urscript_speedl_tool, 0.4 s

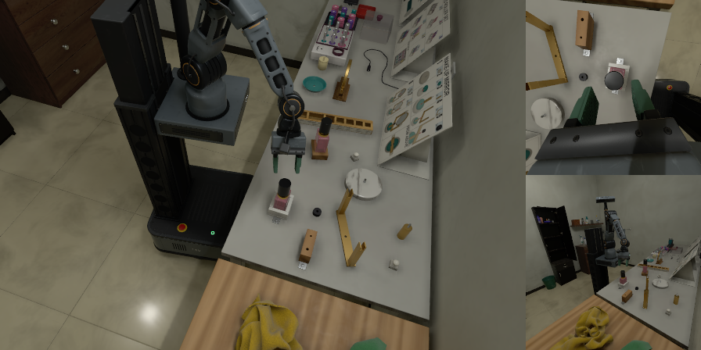R 111 801 639, 1 88 -48, -100 1 -1, 53. Base. Camera 1777, 4 80 60, 100 -5 0

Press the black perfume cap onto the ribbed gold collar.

speedl(in_tool([-0.016, 0.000, -0.039, 0.00, 0.00, 0.00]), a=5)
rq_move(110)
set_base([0.000, 0.000, 0.000])
